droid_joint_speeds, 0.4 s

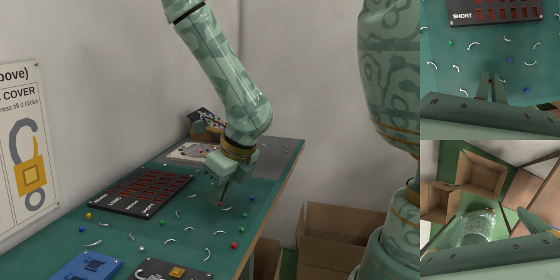R joints 32 -10 15 90 97 155 97, 479 -267 153, 0 0 -100, 0 -100 0, 110. L joints -44 91 -50 122 -18 -58 169, 72 476 43, 31 21 -93, 57 -82 0, 8. Torso joints 421. Base. Camera -585 639 392, 93 -21 -31, -22 -97 -1

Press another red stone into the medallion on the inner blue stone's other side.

[0.00, 0.00, 0.00, 0.01, -0.01, 0.01, -0.01, 0.00, 0.34, 0.05, 0.40, 0.17, 1.03, 0.06, -0.70, 1.00, 0.000, 0.000, 0.000, 0.000]
